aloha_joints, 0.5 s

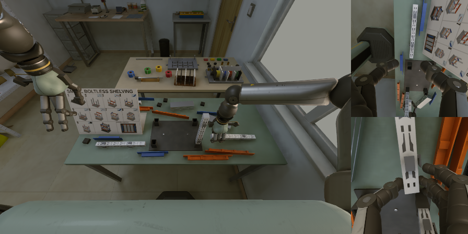R joints 97 41 -121 107 -64 -2 -30, 483 -232 818, 0 -1 -100, -100 -6 0, 20, tips 0 -18 144, 23 29 147, 0 20 149, -23 29 147. L joints 157 55 -142 116 -84 33 -44, 434 367 1118, 0 -1 -100, 100 -1 0, 36, tips 0 28 145, 23 -102 129, 0 -26 146, -23 -102 129. Torso joints 723. Base. Head 0 52. Camera 130 0 1443, 62 0 -79, 0 -100 0
[2.746, 0.967, -2.478, 2.028, -1.463, 0.578, -0.770, 0.28, 0.000, 0.028, 0.145, 0.023, -0.102, 0.129, 0.000, -0.026, 0.146, -0.023, -0.102, 0.129, 1.700, 0.721, -2.116, 1.870, -1.108, -0.041, -0.517, 0.16, 0.000, -0.018, 0.144, 0.023, 0.029, 0.147, 0.000, 0.020, 0.149, -0.023, 0.029, 0.147, 0.723, 0.000, 0.000, 0.000, -0.001, 0.901]

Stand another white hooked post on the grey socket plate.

[2.745, 0.968, -2.479, 2.029, -1.461, 0.576, -0.769, 0.28, 0.000, 0.028, 0.145, 0.023, -0.102, 0.129, 0.000, -0.026, 0.146, -0.023, -0.102, 0.129, 1.952, 0.779, -2.071, 1.981, -1.266, 0.156, -0.471, 0.04, 0.000, -0.010, 0.141, 0.023, 0.030, 0.147, 0.000, 0.009, 0.146, -0.023, 0.030, 0.147, 0.724, 0.000, 0.000, 0.000, -0.002, 0.901]
